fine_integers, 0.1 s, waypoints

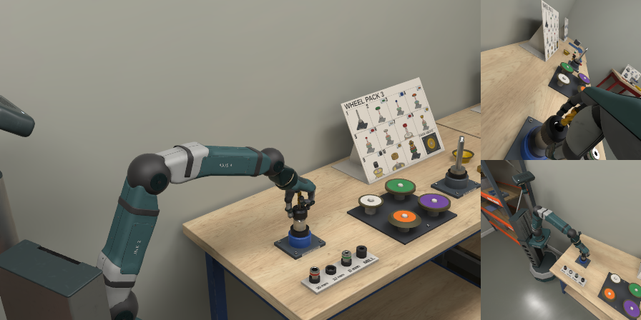R 630 -201 126, 8 12 -99, 85 -53 0, 32, tips 9 14 124, 20 77 126, 6 45 70. Base. Camera -699 -902 1025, 74 50 -44, 54 -84 -5
62963,-20143,12561,-26865,-14903,-1906,3201,889,1393,12422,1990,7720,12565,593,4468,6983,0,0,0

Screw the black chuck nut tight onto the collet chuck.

63046,-20236,12568,-26871,-14732,-1938,2015,-911,2293,12422,3690,6820,12565,596,4463,6896,4,0,-4
